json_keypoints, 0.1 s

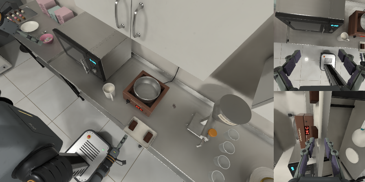R 339 -286 896, 97 7 -21, -21 -1 -98, 31. L 386 339 1376, 43 -3 -90, 9 -99 8, 106. Camera 261 -368 1860, 40 23 -89, 60 -79 7
{"right": {"points": [222.1, -294.0, 921.1, 344.5, -285.4, 920.5, 333.7, -286.1, 870.6]}, "left": {"points": [333.9, 342.3, 1484.0, 391.8, 276.3, 1380.7, 379.9, 401.4, 1371.0]}}

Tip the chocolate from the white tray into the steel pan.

{"right": {"points": [224.2, -319.3, 893.3, 344.5, -331.3, 914.0, 342.4, -331.5, 863.0]}, "left": {"points": [334.1, 342.1, 1483.9, 392.1, 276.2, 1380.6, 380.1, 401.3, 1371.0]}}
